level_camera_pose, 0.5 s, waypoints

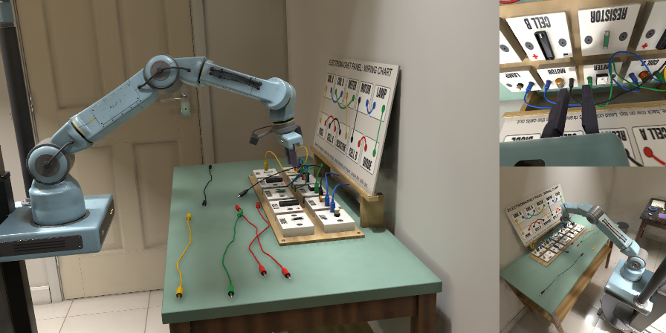R 100 358 1426, 16 99 5, -26 -1 97, 21. Base. Camera 1304, -1 25 97, 100 6 0
R525589607516599505474499597021 B500500500

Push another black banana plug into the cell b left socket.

R505594625482598492454499589021
